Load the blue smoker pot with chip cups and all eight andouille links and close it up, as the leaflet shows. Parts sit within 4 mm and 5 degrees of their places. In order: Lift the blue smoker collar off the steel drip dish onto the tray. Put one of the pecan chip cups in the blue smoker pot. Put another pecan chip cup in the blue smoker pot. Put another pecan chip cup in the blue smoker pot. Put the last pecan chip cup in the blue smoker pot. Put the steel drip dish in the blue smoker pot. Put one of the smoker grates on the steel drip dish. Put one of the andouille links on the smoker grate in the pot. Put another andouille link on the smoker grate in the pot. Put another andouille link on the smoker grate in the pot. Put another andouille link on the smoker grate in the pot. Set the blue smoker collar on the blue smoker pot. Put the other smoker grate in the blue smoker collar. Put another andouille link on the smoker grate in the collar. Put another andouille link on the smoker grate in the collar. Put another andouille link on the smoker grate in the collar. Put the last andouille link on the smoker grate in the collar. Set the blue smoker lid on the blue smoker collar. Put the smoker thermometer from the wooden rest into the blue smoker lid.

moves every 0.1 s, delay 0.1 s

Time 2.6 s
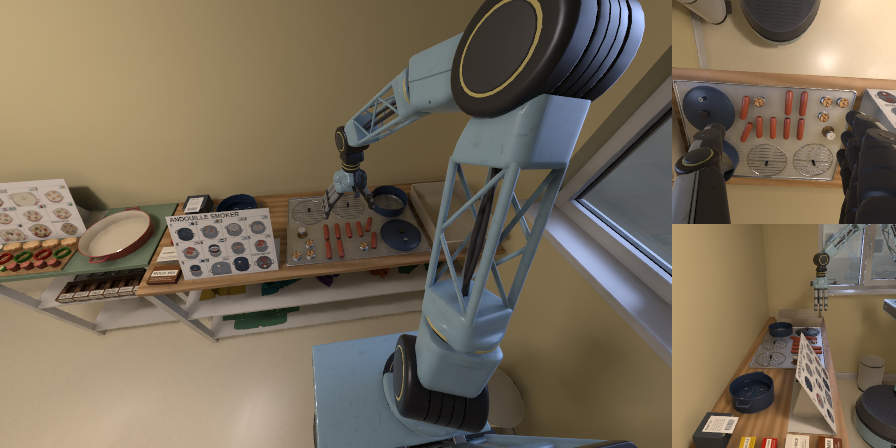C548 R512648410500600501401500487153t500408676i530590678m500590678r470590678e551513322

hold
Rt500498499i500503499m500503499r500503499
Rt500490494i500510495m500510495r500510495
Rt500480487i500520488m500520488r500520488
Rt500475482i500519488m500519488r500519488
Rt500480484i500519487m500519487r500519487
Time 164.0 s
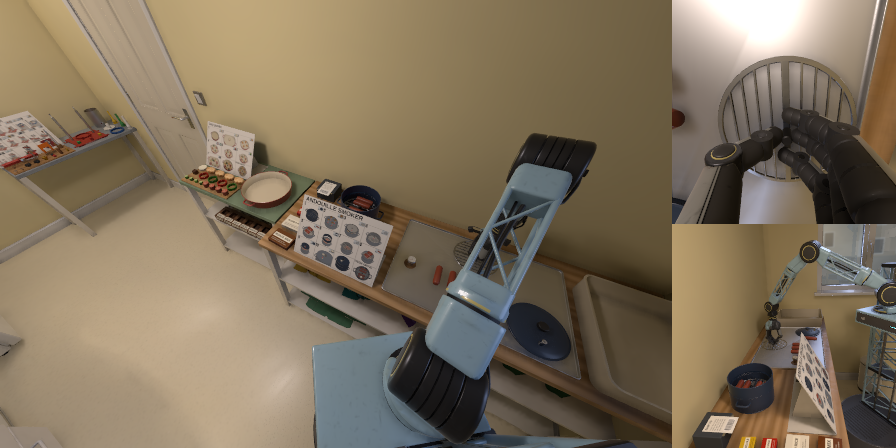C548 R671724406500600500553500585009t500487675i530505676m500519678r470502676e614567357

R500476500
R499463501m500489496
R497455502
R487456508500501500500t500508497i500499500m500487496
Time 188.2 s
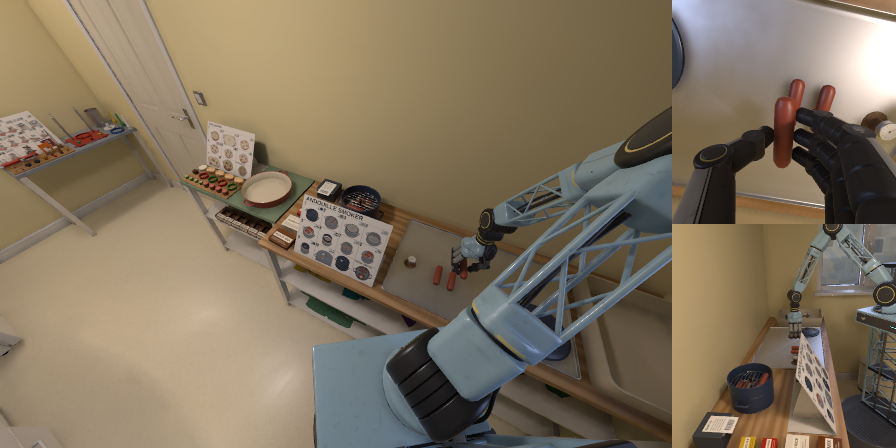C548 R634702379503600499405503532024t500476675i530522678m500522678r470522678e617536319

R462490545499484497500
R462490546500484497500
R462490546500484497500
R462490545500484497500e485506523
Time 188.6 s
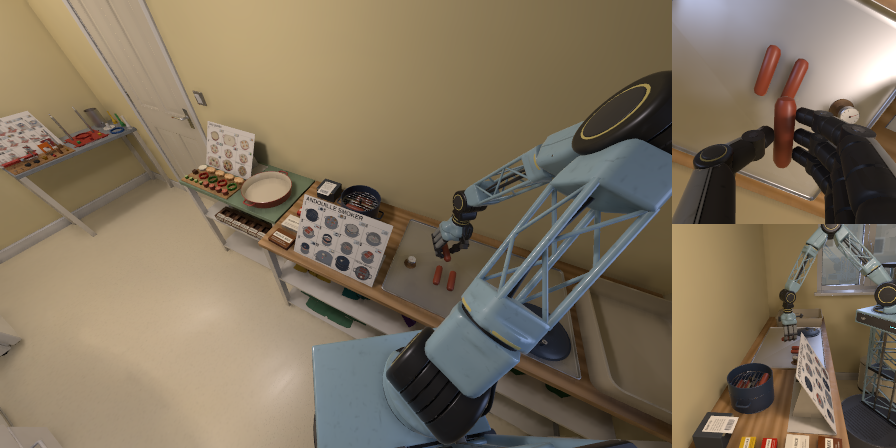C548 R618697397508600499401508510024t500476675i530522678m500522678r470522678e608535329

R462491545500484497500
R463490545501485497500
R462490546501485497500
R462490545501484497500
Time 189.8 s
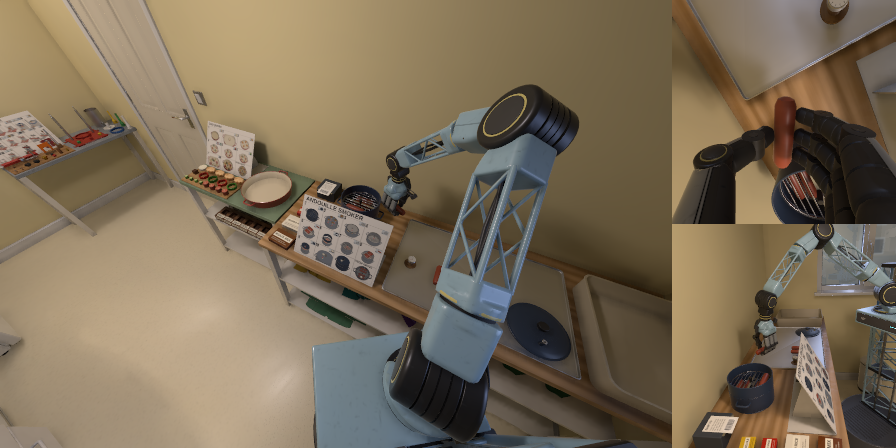C548 R572686453517598510418520447024t500476675i530522678m500522678r470522678e588549358

R462500546503484498500
R462501546503484497500
R463501545504484498500
R462502545504484498500e482528523
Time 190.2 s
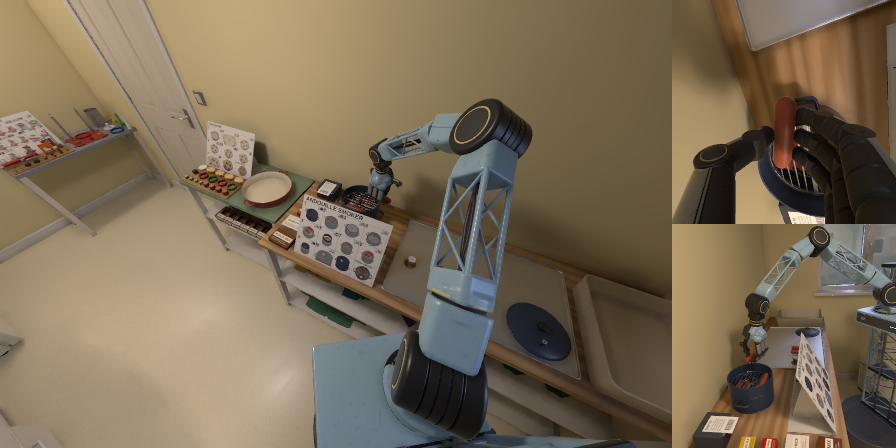C548 R557685472517597517433524430024t500476675i530522678m500522678r470522678e580558368

R466501540504485498500
R472502534503488499500
R482500523502492499500
R491500510
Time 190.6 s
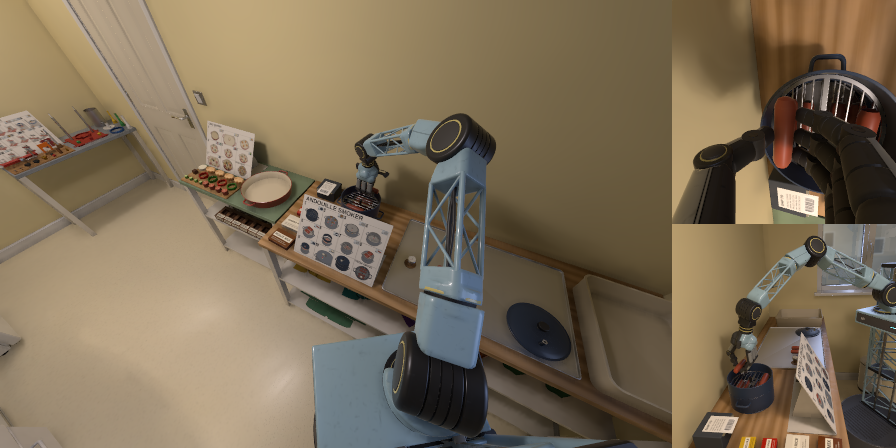C548 R543686488515596524449528419024t500476675i530522678m500522678r470522678e574569376

hold
R501499499
R501499500501500501500
hold
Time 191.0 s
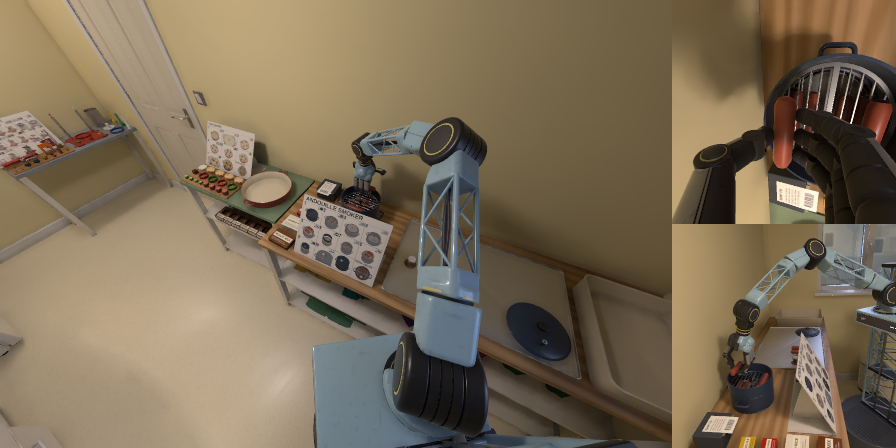C548 R541686491515596525452529418024t500476675i530522678m500523678r470522678e572571378

hold
R500509501
R500520502
R500526502
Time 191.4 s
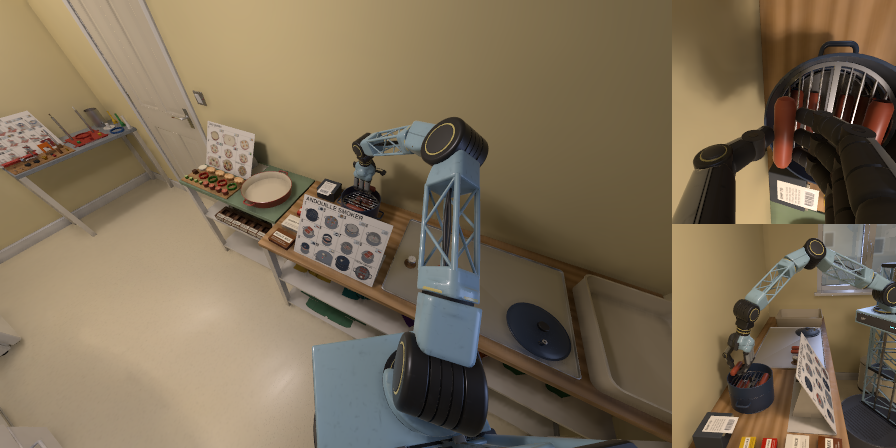C548 R541687492514596526451529418024t500476675i530522678m500522678r470522678e572571378

R500524501
R500518500
R500514499
R500507499500499500500
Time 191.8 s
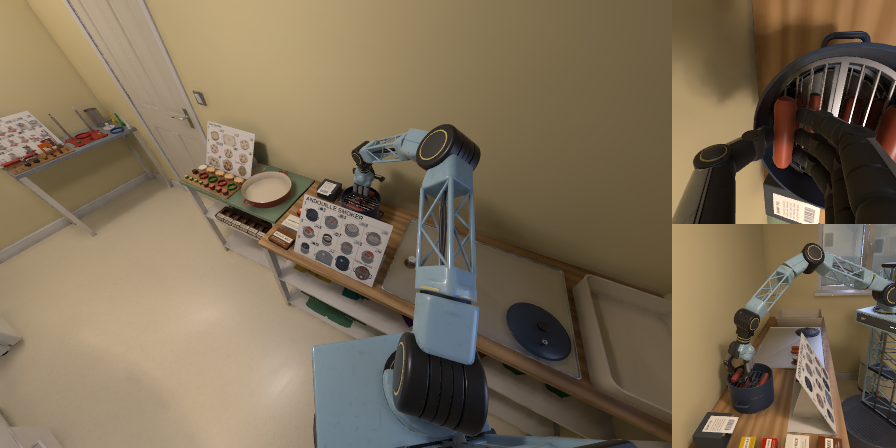C548 R541696492514596525451529418024t500476675i530522678m500523678r470522678e571576381

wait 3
R500500500
hold
Rt500505499i500496499m500498500r500497499
R500499500t500502500i500499500m500499500r500499500
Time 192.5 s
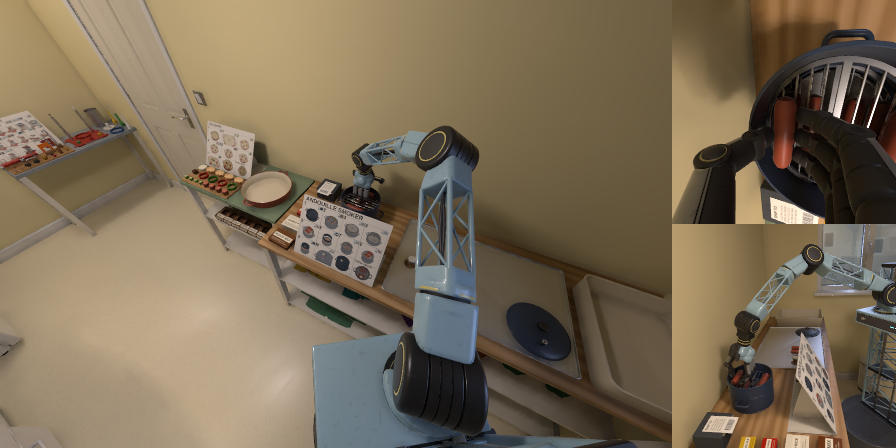C548 R541698492514596525452529417024t500476675i530522678m500522678r470522678e571577381

Rt500499500i500501500m500501500r500501500
R500497499
R499495498i500501500m500501500r500501500
R498485496t500499500i500501500m500501500r500501500
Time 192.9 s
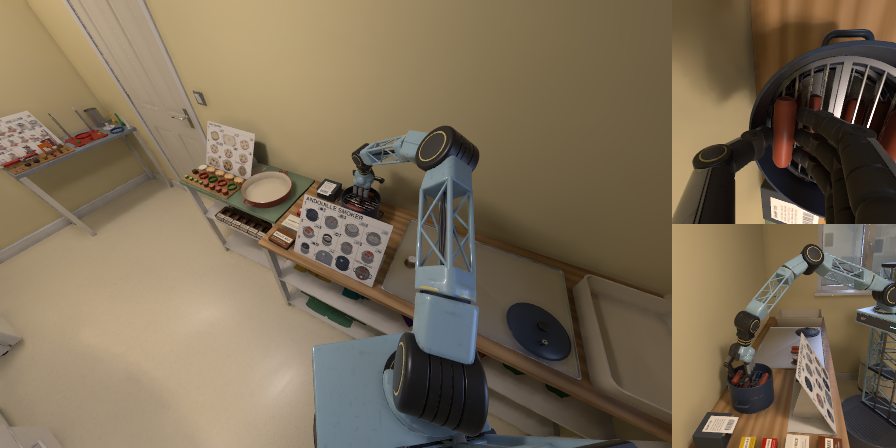C548 R541698492514596525452529417027t500474676i530524678m500523678r470523678e571577381

R497475495i500502500m500502500r500502500e502485493
R498469495500501500500t500498500r500503500e503483491
R502471493499502500500r500502500e504483491
R509479486499506500500m500501500e506482489
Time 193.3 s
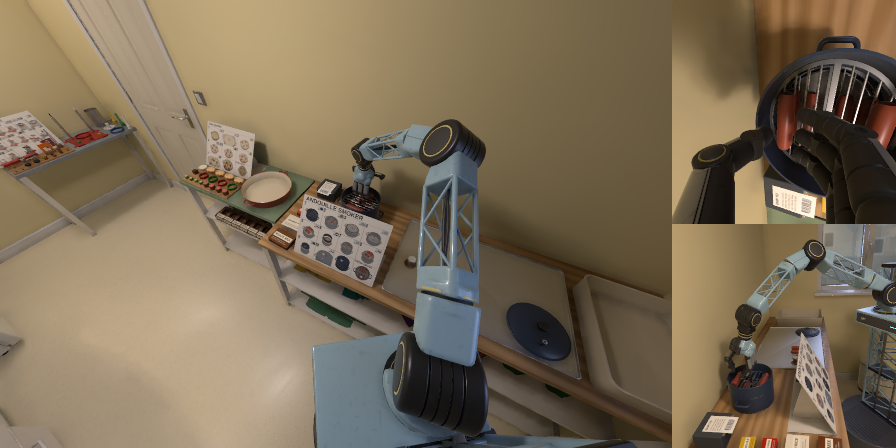C548 R540689490514596526452529418029t500473676i530525678m500525678r470525678e572571378

R518486477498510501500e509479486
R527495466497514502500e513477483
R532499459497517502500e516475481
R535502454497520502500
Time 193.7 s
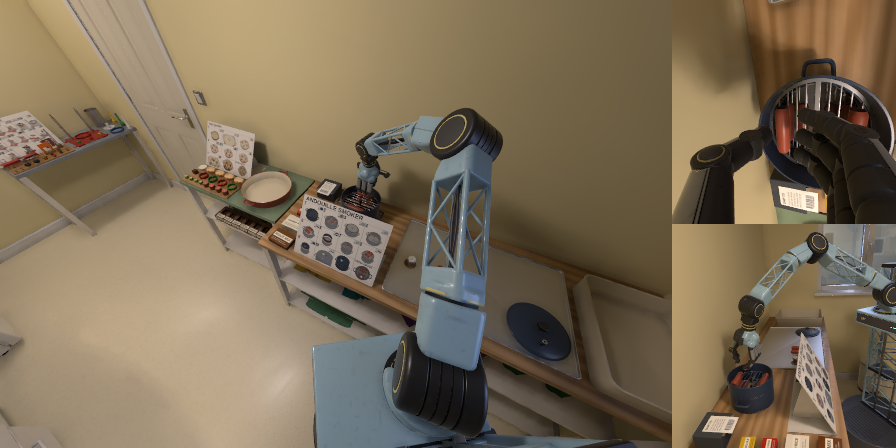C548 R546683481516596522441527424031t500472676i530526678m500526678r470526678e575563373

R535504453497520503500
R535505454496520503500
R535507454496520503500
R535508455497520503500
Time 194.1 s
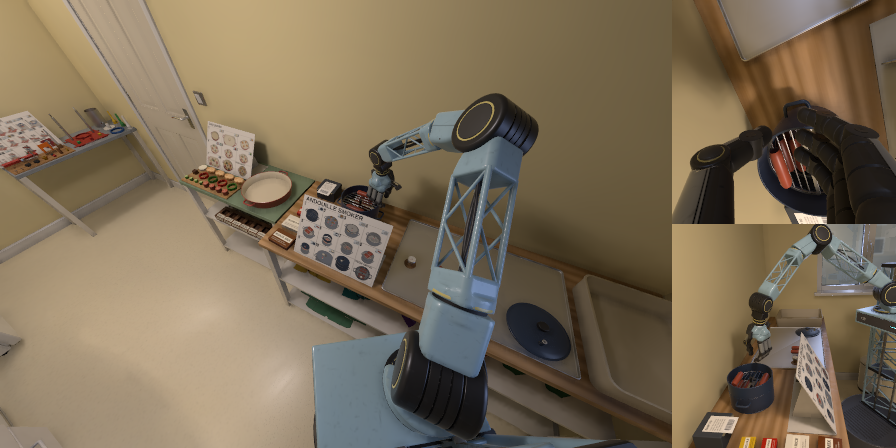C548 R560685463517598514422522442031t500472676i530526678m500526678r470526678e582553364

R535510454497519503500
R536512454498519504500e520488480
R535514455498519504500e521490480
R535516455498519504500e519492482
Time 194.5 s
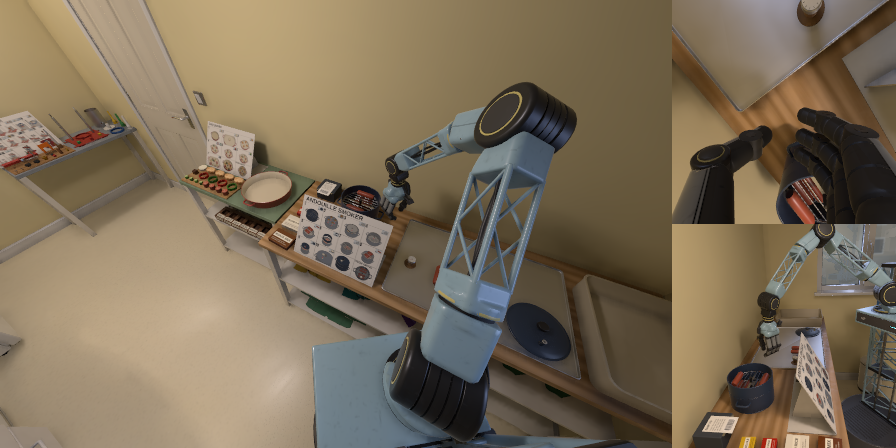C548 R574689444516599507408517465031t500472676i530526678m500526678r470526678e588546355

R534516456498519503500e517493483
R533517455499519503500
R534517455499519504500
R534517455499519504500
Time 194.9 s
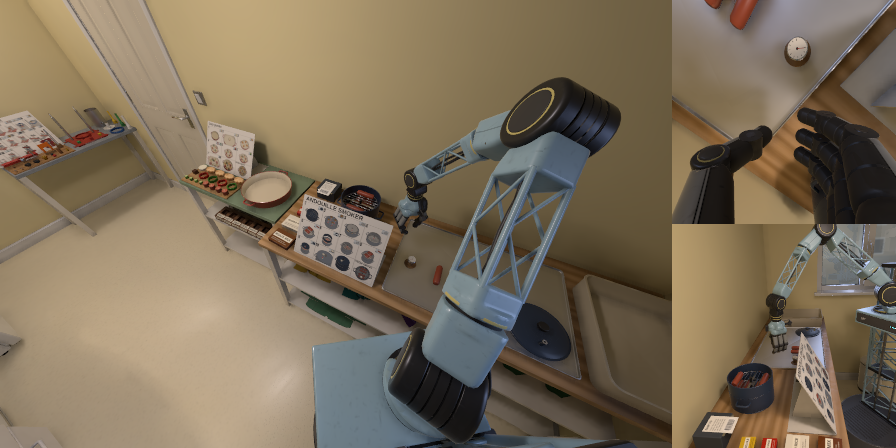C548 R588696426512599502401512491031t500472676i530526678m500526678r470526678e595542348

R534517456500519504500
R534517455500519504500
R534517455500519504500
R534517455500518503500
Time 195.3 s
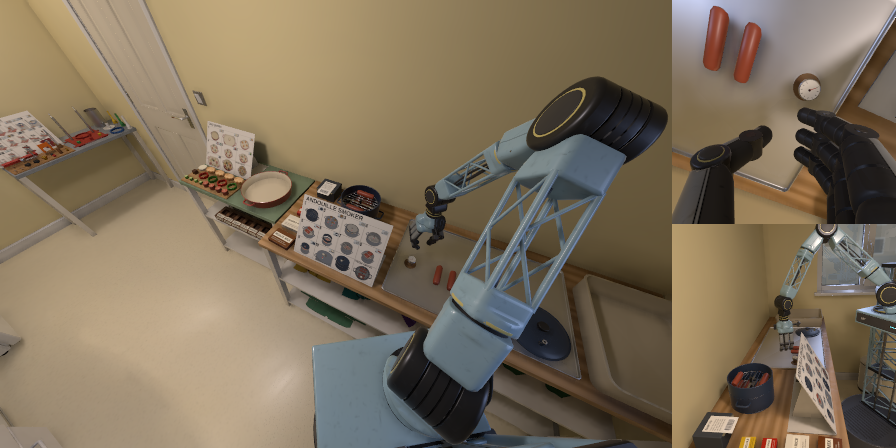C548 R602703408506600499402506517031t500472676i530526678m500526678r470526678e603540340

R532516457501518503500
R528513463501515503500
R522510471501512502500
R512506484500507501500
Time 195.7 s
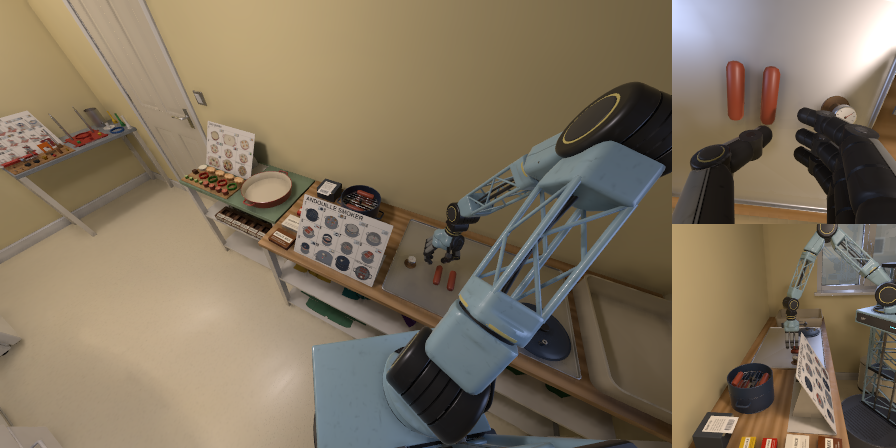C548 R615709390501600500409501541031t500472676i530526678m500526678r470526678e611540333

hold
R500500500
hold
hold
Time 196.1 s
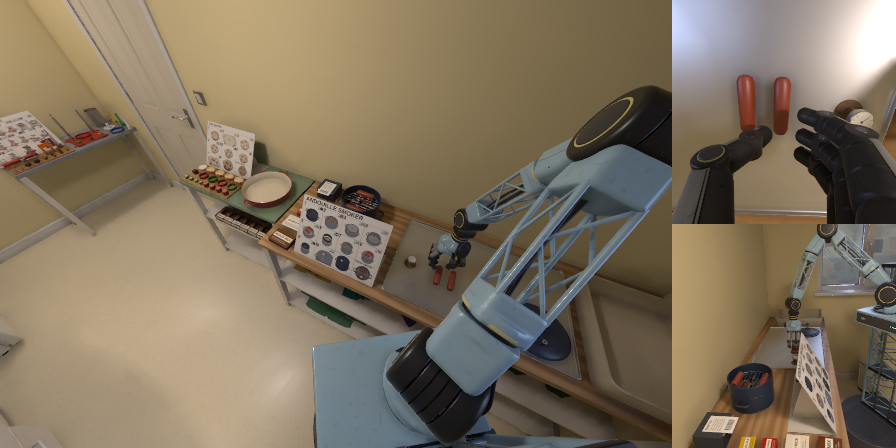C548 R618711386500600500412500547031t500472676i530526678m500526678r470526678e613540331

R500511499t500497500i500503500m500503500r500503500
R500522499t500496500i500504500m500504500r500504500
R500528499
R500525500
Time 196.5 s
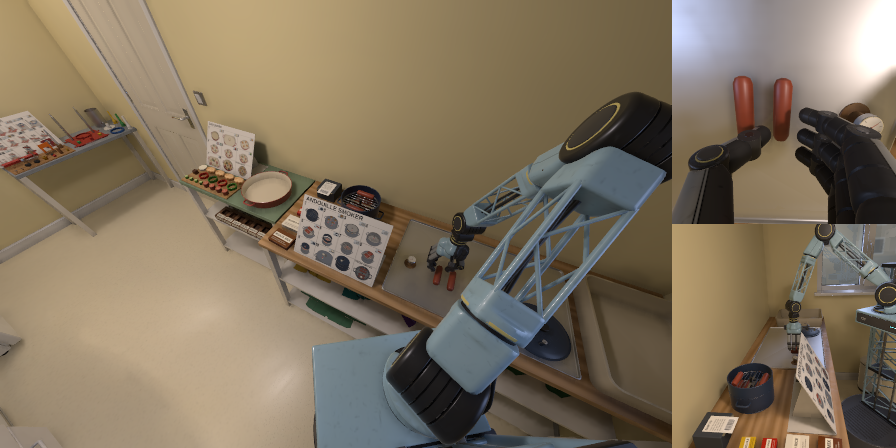C548 R618717386500600500412500547036t500469676i530529678m500529678r470529678e614543334

R500519499
R499513500
R500507500
hold
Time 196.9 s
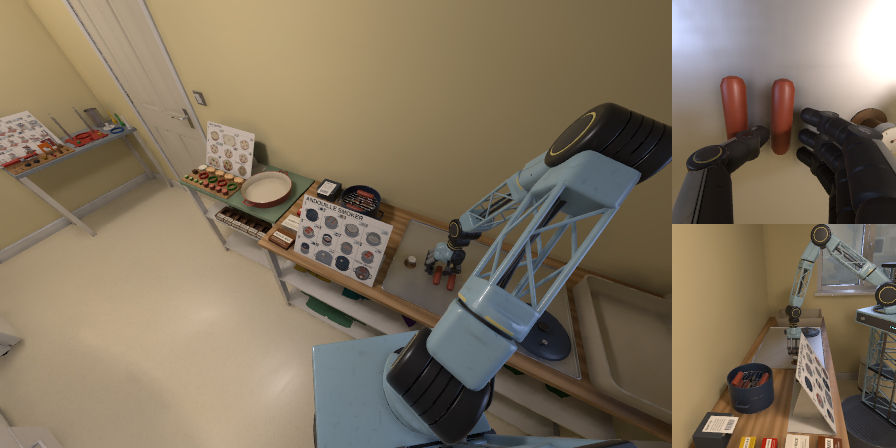C548 R618724386500600500412500547039t500468676i530530678m500530678r470530678e615549340

R500500500
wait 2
Rt500504500i500496500m500496500r500496500
Rt500505500i500494500m500493500r500494500
Rt500505500m500495500
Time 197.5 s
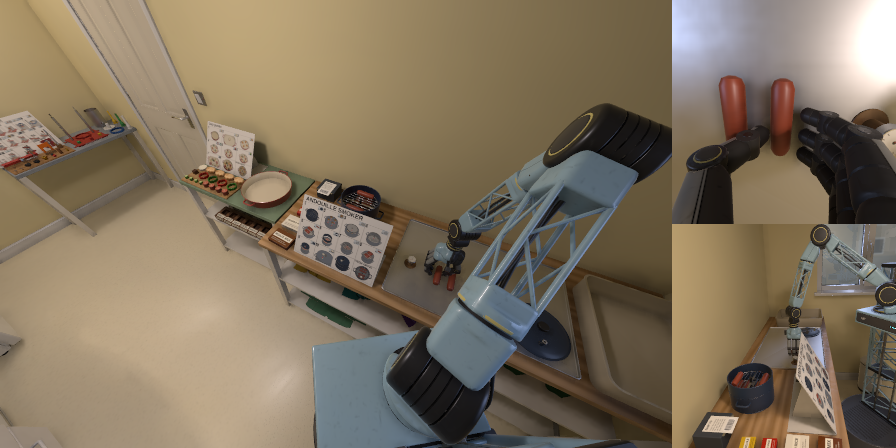C548 R618724386500600500412500547038t500469676i530529678m500529678r470529678e615549340

Rt500505500i500494500m500495500r500494500
Rt500505500i500495500m500495500r500494500
Rt500505500
Rt500503499i500499499m500499499r500499499
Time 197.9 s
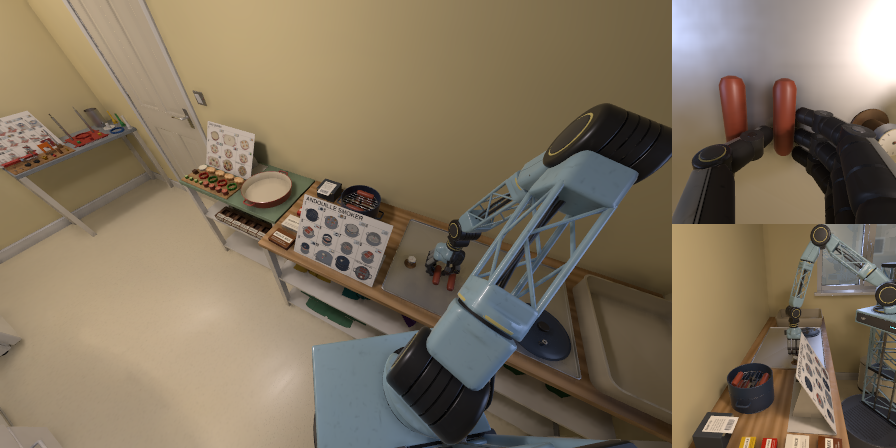C548 R618724386500600500412500547027t500473676i530523678m500524678r470523678e615549340

Rt500505498i500498499m500498499r500500499
Rt500507497i500497498m500496498r500499498
Rr500498499
R500493500t500507498i500495499m500494499r500496500
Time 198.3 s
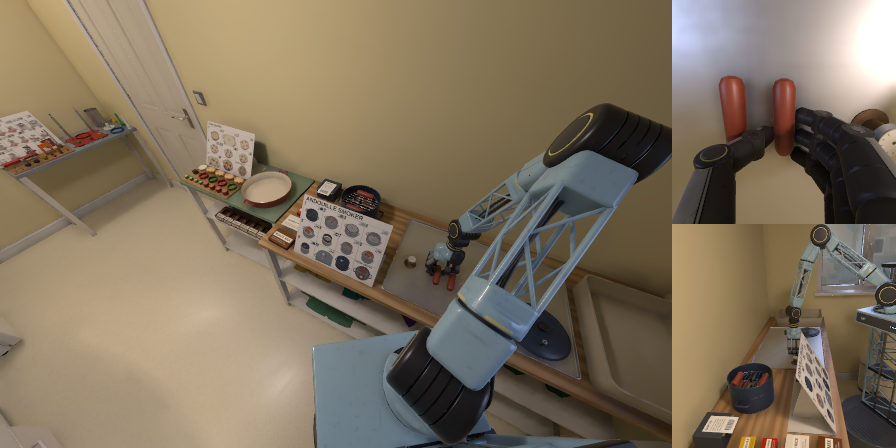C548 R618724386500600500412500547025t500475676i530522678m500523678r470521678e615549340

R500483500m500494499r500497500
R499471501
R497463502500499500500e499478474
R491461509500496501500e498479474
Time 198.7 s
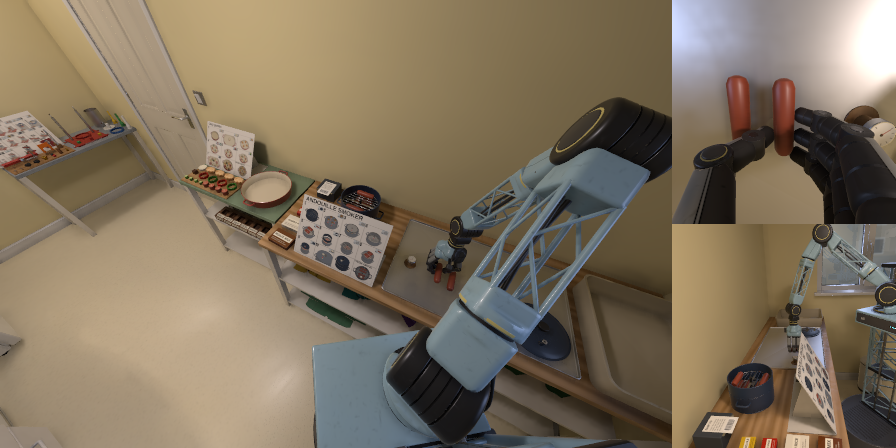C548 R618718386500600500411500547024t500476676i530521678m500522678r470520678e614545336

R483464518501491502500e497484481
R473469527501487503500
R466475534501484503500
R462481537501482504500
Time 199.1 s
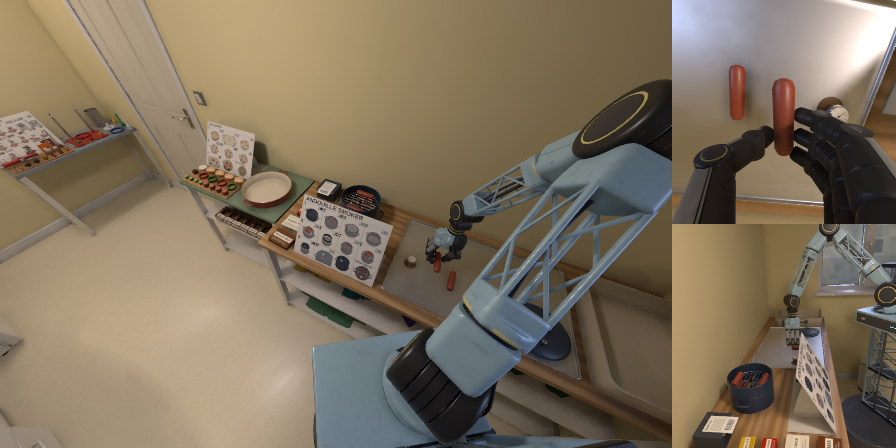C548 R612703393498600501407498536024t500476676i530521678m500522678r470520678e612538329

R461485539500481504500
R461486539500481504500
R461486539501481504500
R460487538501481504500
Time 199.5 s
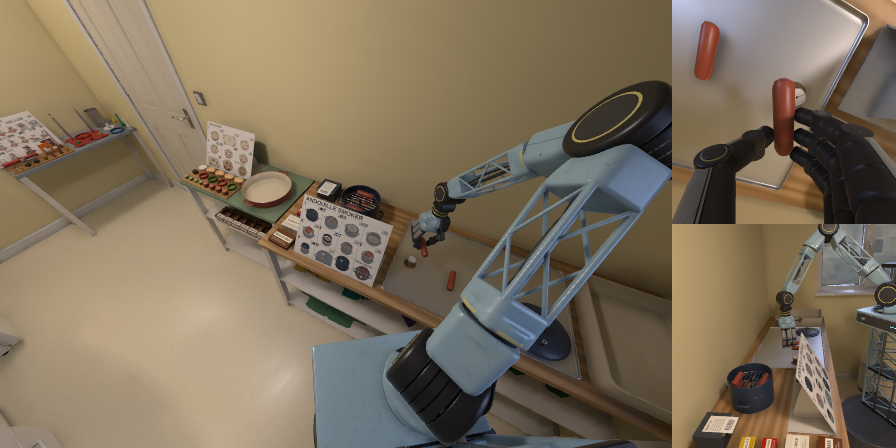C548 R596696408494600500401494511024t500476676i530521678m500522678r470520678e611540333

R461487539500481504500
R460488540500482504500
R461487540500482504500
R460488539500481504500
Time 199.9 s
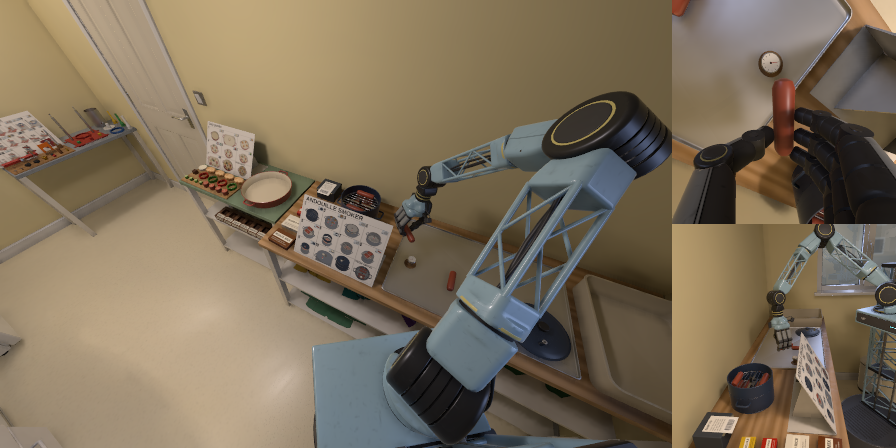C548 R580691424489599498402489485024t500476676i530521678m500522678r470520678e611546341

R460489539499481504500e495526529
R460491540499481503500e492529532
R460493540499481503500
R459495539499481503500
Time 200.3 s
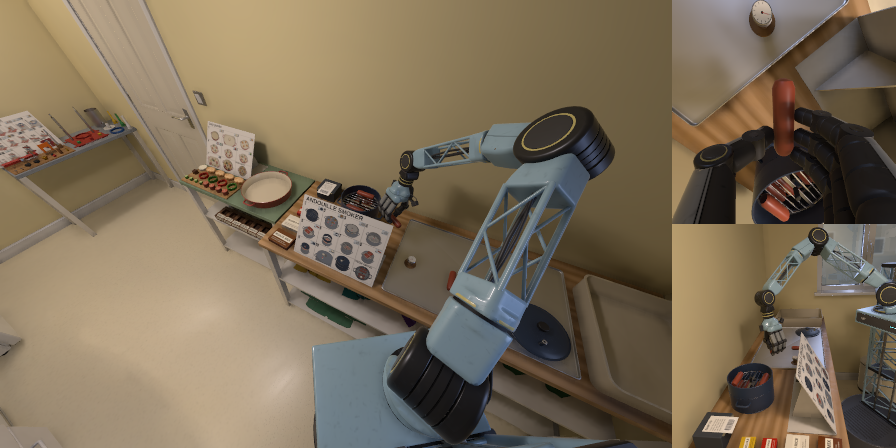C548 R565687437485599493409484462024t500476676i530521678m500522678r470520678e608557353

R460498539499481503500
R460500540498481503500
R460501540498481503500
R459502540498481503500
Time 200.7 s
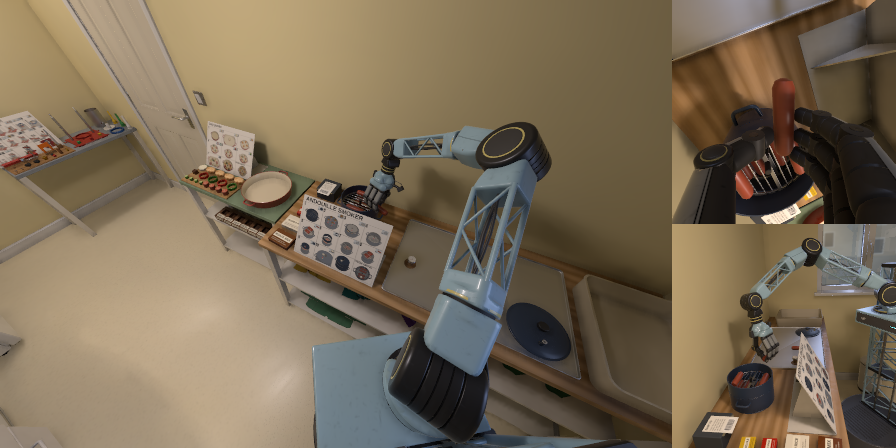C548 R547685455484598486425478437024t500476676i530521678m500522678r470520678e599571368

R459502539498482502500
R463502535498484502500
R469502529499486501500
R481501520500490500500
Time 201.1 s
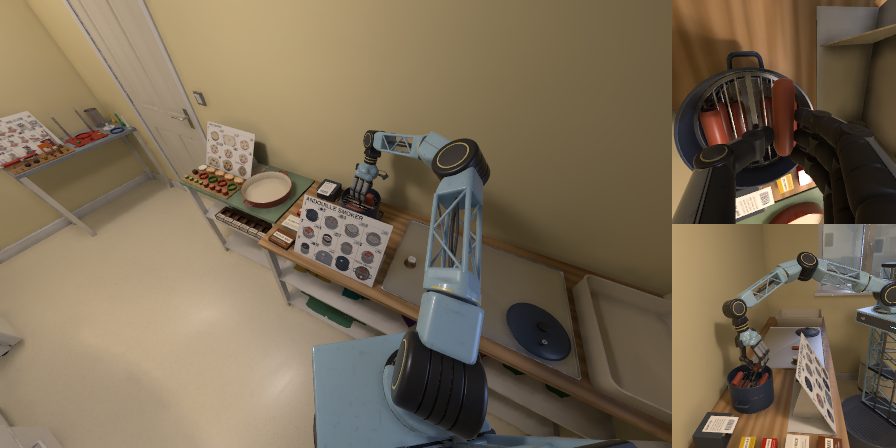C548 R531686471485596477445473421024t500476676i530521678m500522678r470520678e582588382

R491500509
hold
hold
hold
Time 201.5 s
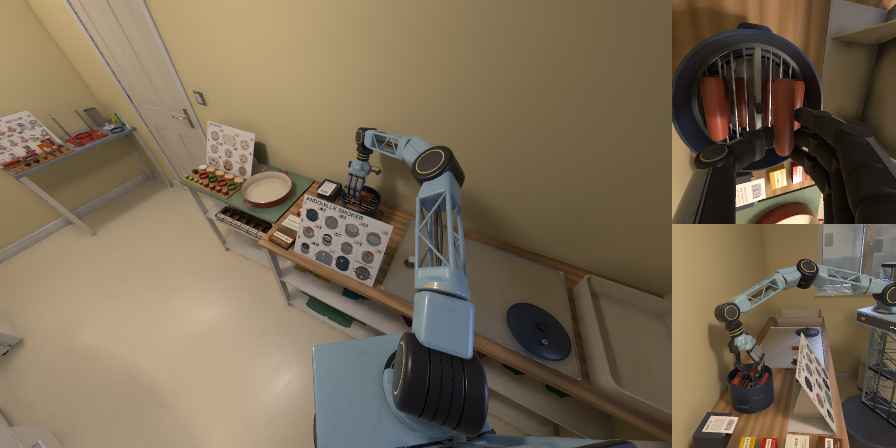C548 R526686476487596476452472417024t500476676i530521678m500522678r470520678e573594387

hold
hold
R500509501500503500500
R500520501500505500500
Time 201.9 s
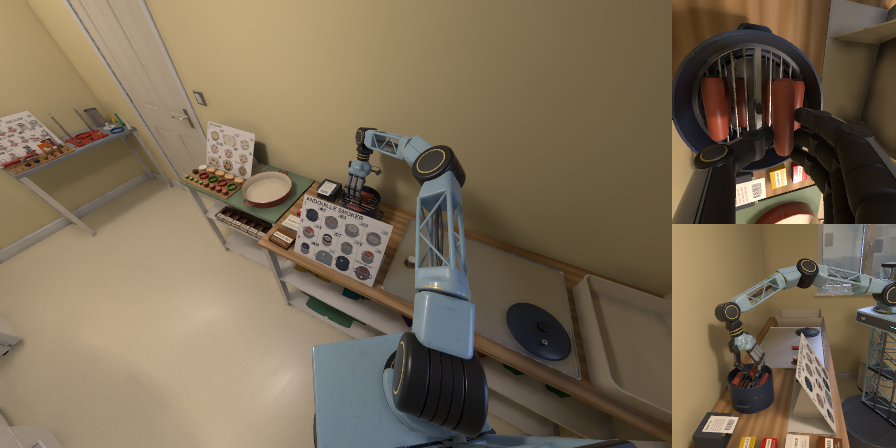C548 R526686476487596476452473417024t500476676i530521678m500522678r470520678e574593386

R500526501500504500500
R500524501e504515502
R500519500500501500500
R500514500
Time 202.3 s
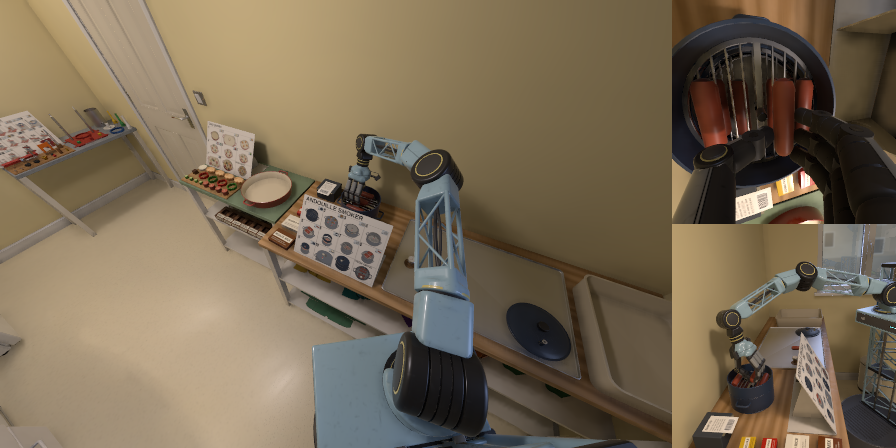C548 R526695476486596477448473419024t500476676i530521678m500522678r470520678e574598388

R500506500
R500502499
hold
hold
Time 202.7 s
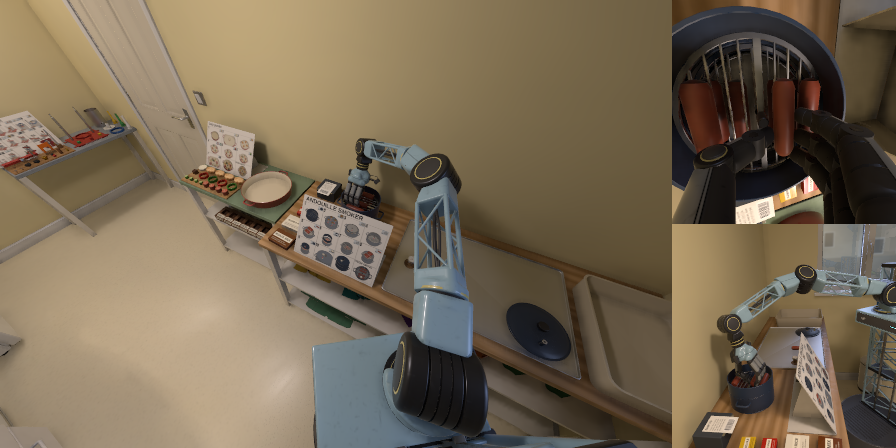C548 R526699476485596477447472420024t500476676i530521678m500522678r470520678e574601388

hold
hold
hold
hold
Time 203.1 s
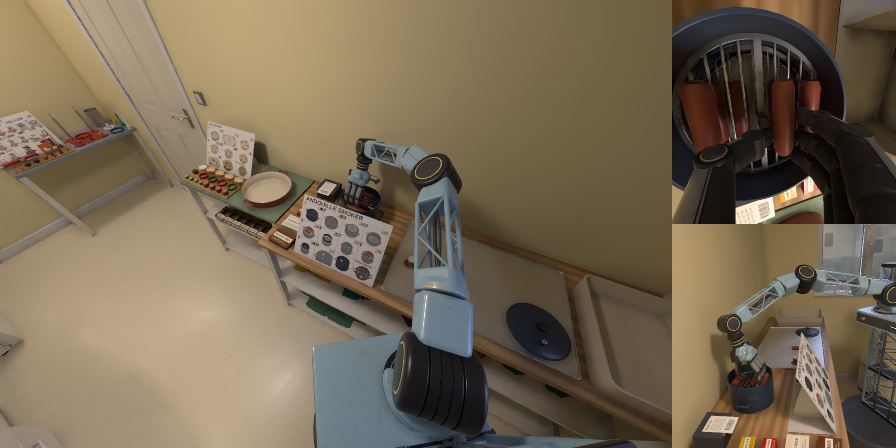C548 R526699476485596477447473420024t500476676i530521678m500522678r470520678e575601388

hold
hold
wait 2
R500499501t500506498i500498499
Rt500502499i500499499m500498499r500499499
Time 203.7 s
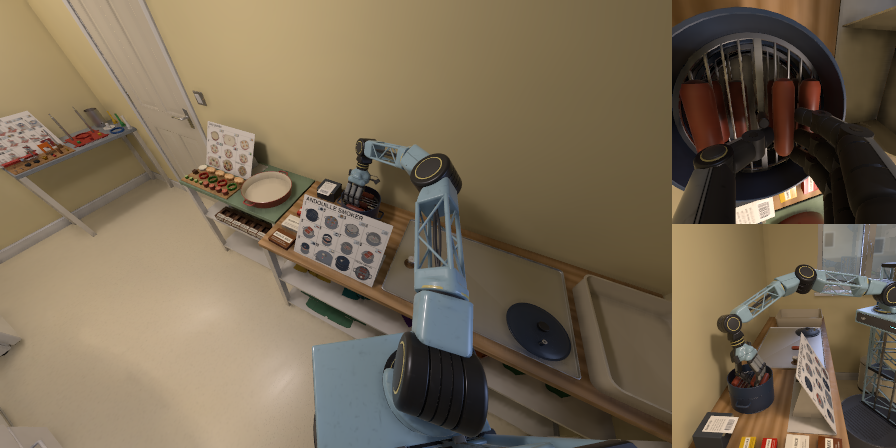C548 R526699476485596477447473420024t500476676i530521678m500522678r470520678e575601388

R501497501t500499500i500501500m500501500r500501500
R501494501
R503484503t500499500i500501500m500501500r500501500
R503475505i500501500m500501500r500502500
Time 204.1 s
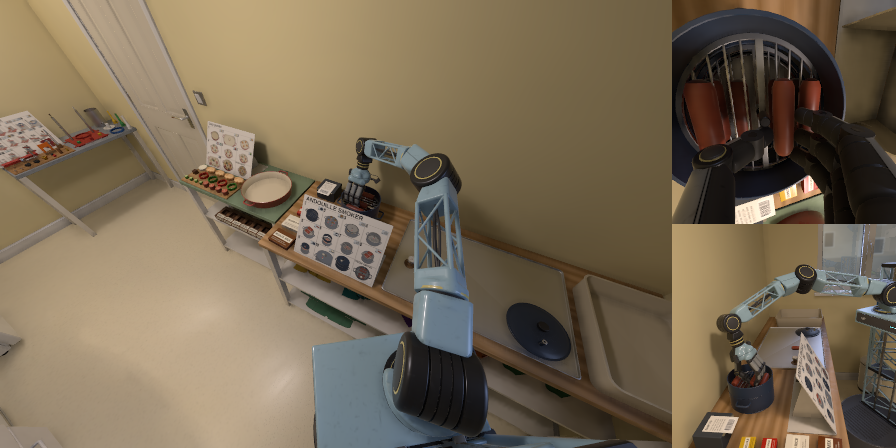C548 R526698477485596477447473420027t500474676i530522678m500523678r470520678e574600388

R504470503t500497500i500504500m500503500r500505500
R505471498500501500500t500498500
R513478488501505500500
R523486479501509499500
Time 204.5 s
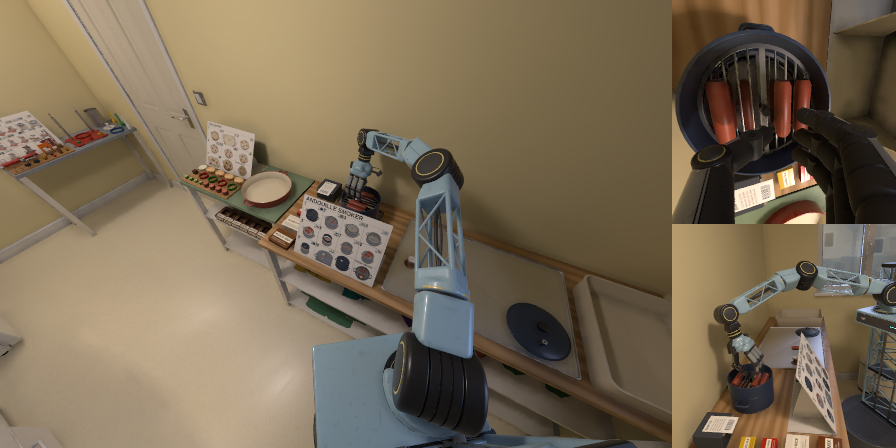C548 R527688478485596477447473420029t500473676i530524678m500525678r470523678e574595387

R534494469502513499500r500501500
R540499463502516498500
R543502458502517498500e549462463
R543503458502517498500
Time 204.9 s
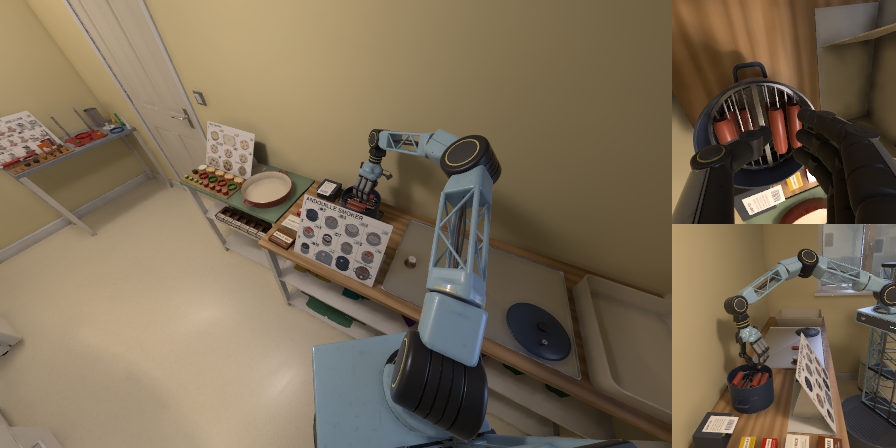C548 R540684467484597483434476429031t500472676i530526678m500526678r470526678e590580376

R543506458501517498500
R543507458501517498500
R543508459501517498500
R543509459501517497500
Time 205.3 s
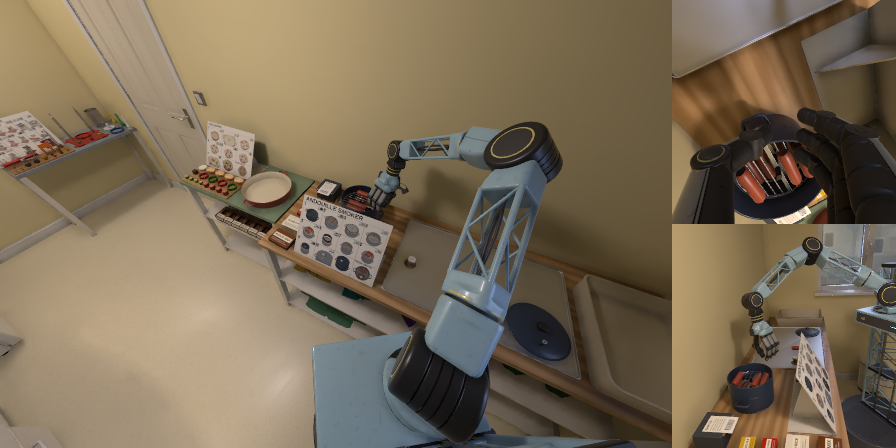C548 R557686450484598489418481447031t500472676i530526678m500526678r470526678e605566361

R542511459501517497500
R541513460501517497500
R542513460500517497500
R542514460500517497500e512484473
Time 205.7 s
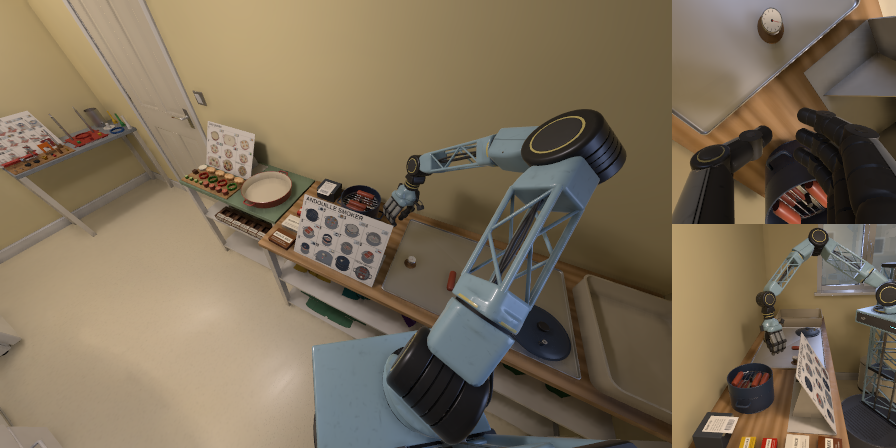C548 R574691434486599496407485468031t500472676i530526678m500526678r470526678e613555348

R542514460500516497500
R541514460500516497500
R541514461500517497500
R541515460500517496500
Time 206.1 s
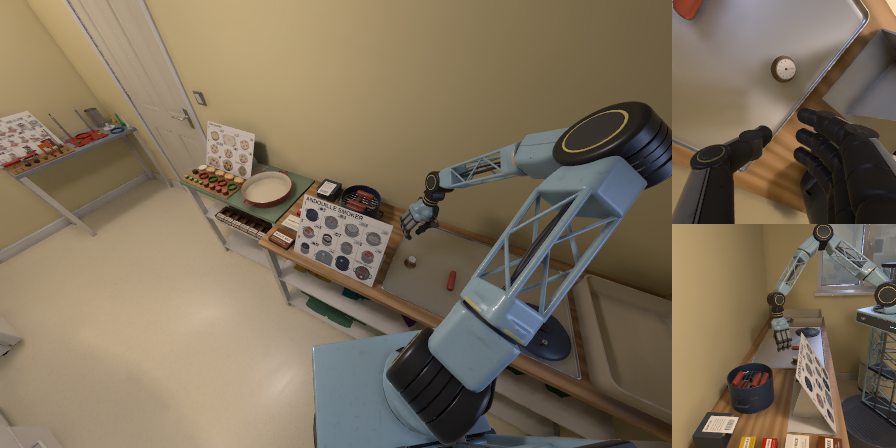C548 R591696418489599499401489490031t500472676i530526678m500526678r470526678e617548337

R542514460499516496500
R541514460499516497500
R541514461499517497500
R541514461499517496500
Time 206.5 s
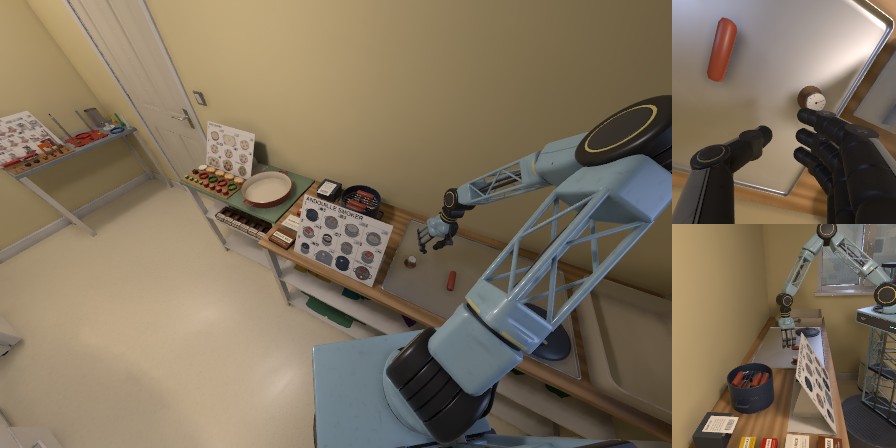C548 R609702402493600501401493514031t500472676i530526678m500526678r470526678e619543329

R541514461498516496500
R540514462498516497500
R535512467499514497500
R526509475499511497500
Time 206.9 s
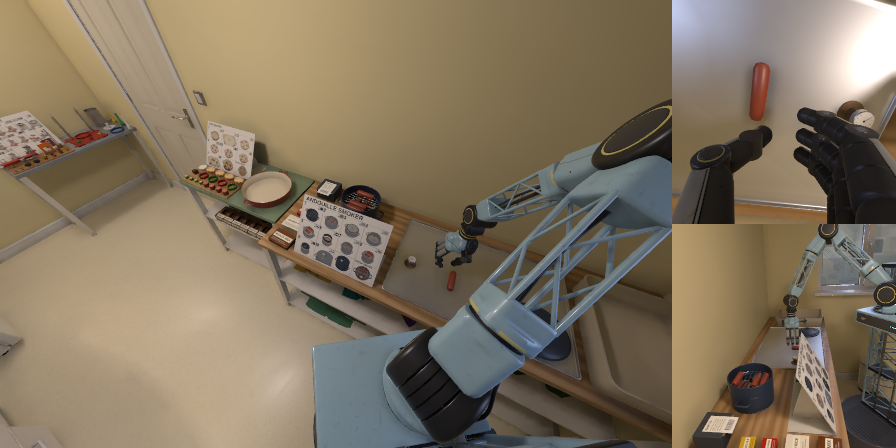C548 R624708388497600501406497534031t500472676i530526678m500526678r470526678e621542324

R514504486499506498500
R505502495
hold
hold
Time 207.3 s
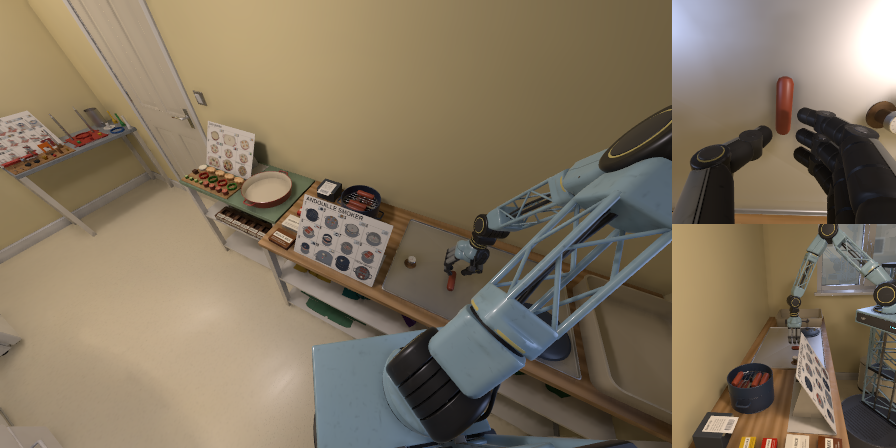C548 R633711379500600500411500547031t500472676i530526678m500526678r470526678e621541323

hold
hold
R500511499t500498500i500502500m500501500r500502500
R499522499t500496500i500504500m500504500r500504500
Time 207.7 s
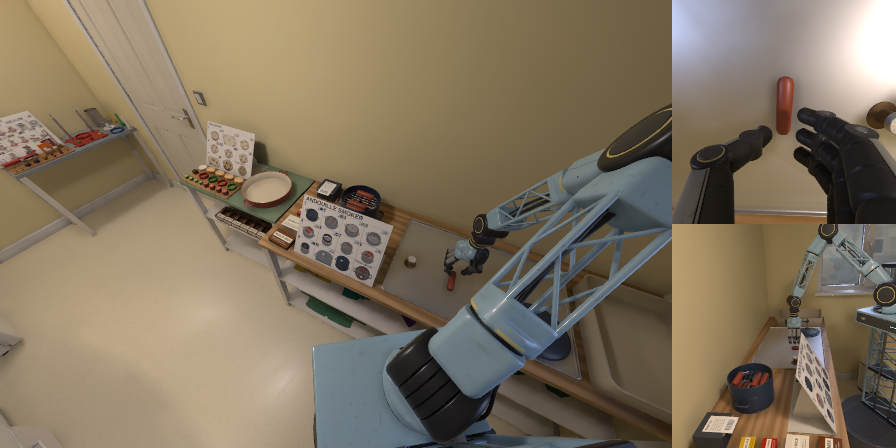C548 R633711379500600500411500546031t500472676i530526678m500526678r470526678e621541323

R499528499
R499525500e507517514
R500519499
R500513499
